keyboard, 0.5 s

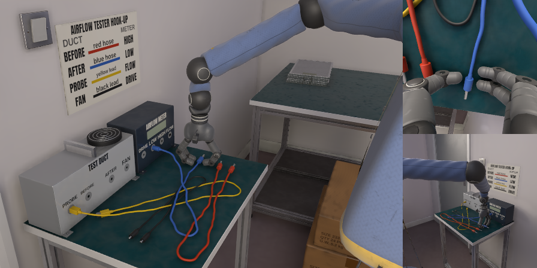R -1 682 1214, -1 100 6, -97 -2 25, 29, tips 0 -27 158, 15 25 159, -15 25 160. Camera 685, 1 42 91, 100 -1 0

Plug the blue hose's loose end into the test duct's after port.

> r3 w1 x13 thumb 0 7 0 index 0 -7 0 middle 0 -9 0
